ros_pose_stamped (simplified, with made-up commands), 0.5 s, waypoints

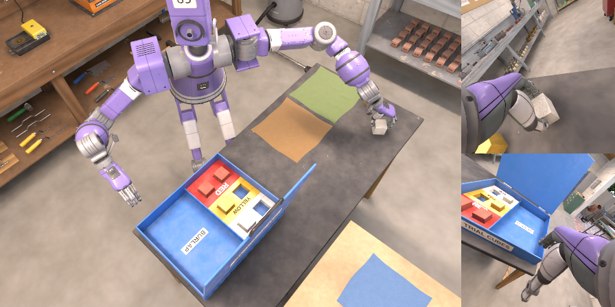R 431 -390 179, 0 0 -100, 91 42 0, 96, tips 15 -12 123, 21 106 124, 4 106 125, -13 107 122. L 390 713 41, 0 0 -100, -39 -92 0, 47, tips 15 -15 125, 24 -77 126, 6 -77 126, -10 -40 66. Base. Camera 1129 -147 1300, -54 12 -83, 30 95 -6
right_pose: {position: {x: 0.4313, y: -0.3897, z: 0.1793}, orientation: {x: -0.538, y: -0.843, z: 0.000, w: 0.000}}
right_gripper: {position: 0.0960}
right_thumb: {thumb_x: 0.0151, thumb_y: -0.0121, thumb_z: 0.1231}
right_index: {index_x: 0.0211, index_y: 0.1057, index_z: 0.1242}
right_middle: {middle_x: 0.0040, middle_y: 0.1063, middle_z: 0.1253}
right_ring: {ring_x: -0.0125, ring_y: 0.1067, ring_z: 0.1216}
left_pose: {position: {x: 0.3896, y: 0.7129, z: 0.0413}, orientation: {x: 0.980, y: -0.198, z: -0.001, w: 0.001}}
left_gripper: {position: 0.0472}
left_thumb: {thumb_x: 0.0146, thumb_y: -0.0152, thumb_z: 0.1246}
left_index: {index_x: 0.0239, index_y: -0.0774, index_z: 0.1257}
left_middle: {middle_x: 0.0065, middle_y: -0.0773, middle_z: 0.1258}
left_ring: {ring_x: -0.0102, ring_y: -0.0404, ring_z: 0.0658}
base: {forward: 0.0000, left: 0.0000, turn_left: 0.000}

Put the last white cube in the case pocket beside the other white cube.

right_pose: {position: {x: 0.4315, y: -0.3901, z: 0.1797}, orientation: {x: -0.538, y: -0.843, z: 0.000, w: -0.003}}
right_thumb: {thumb_x: 0.0149, thumb_y: -0.0120, thumb_z: 0.1231}
right_index: {index_x: 0.0211, index_y: 0.1056, index_z: 0.1242}
right_ring: {ring_x: -0.0126, ring_y: 0.1067, ring_z: 0.1216}
left_pose: {position: {x: 0.3896, y: 0.7127, z: 0.0414}, orientation: {x: 0.980, y: -0.197, z: -0.001, w: 0.000}}
left_gripper: {position: 0.0294}
left_thumb: {thumb_x: 0.0190, thumb_y: -0.0550, thumb_z: 0.1115}
left_index: {index_x: 0.0220, index_y: -0.0566, index_z: 0.1203}
left_middle: {middle_x: 0.0054, middle_y: -0.0567, middle_z: 0.1186}
left_ring: {ring_x: -0.0102, ring_y: -0.0404, ring_z: 0.0628}
base: {forward: 0.0001, left: -0.0003, turn_left: 0.000}
